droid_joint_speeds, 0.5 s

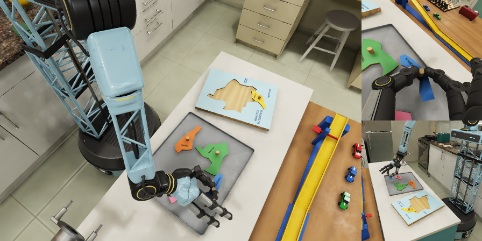R joints 33 82 -8 80 -80 -55 103, 780 -312 881, 67 43 -61, 63 -76 15, 8, tips 0 -17 175, 30 108 169, 0 14 177, -30 108 169. Torso joints 803. Camera 779 -567 1698, -23 48 -85, 90 44 0

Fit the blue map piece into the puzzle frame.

[-0.26, -0.30, 0.24, 0.72, 1.21, 0.35, -0.66, 1.00, 0.000, 0.000, 0.000, 0.000, -0.013, 0.009, 0.000, 0.000, 0.000, 0.000, -0.019, 0.009, 0.000]
